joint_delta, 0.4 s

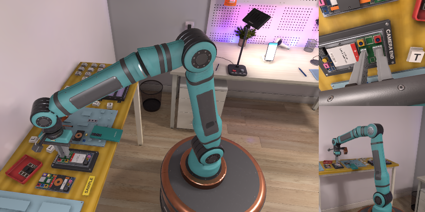R joints -34 8 103 0 68 113, 609 368 45, 0 0 -100, 98 19 0, 16. Camera 63 769 809, 24 -70 -67, -95 -32 0

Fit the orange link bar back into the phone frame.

R560503483500514439540
